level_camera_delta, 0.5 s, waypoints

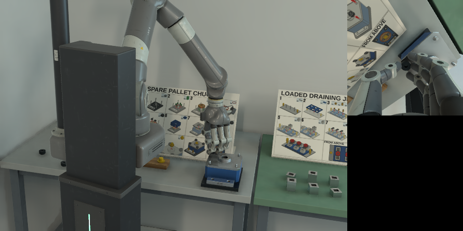R 181 726 1656, 2 100 -3, 50 -3 -87, 22, tips 0 -21 175, 30 15 177, 0 24 179, -30 14 177. Base. Camera 1575, 1 34 94, 100 -3 0

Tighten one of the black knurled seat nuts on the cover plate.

R503500500500632500484t500507498i500499500m500491497r500500500
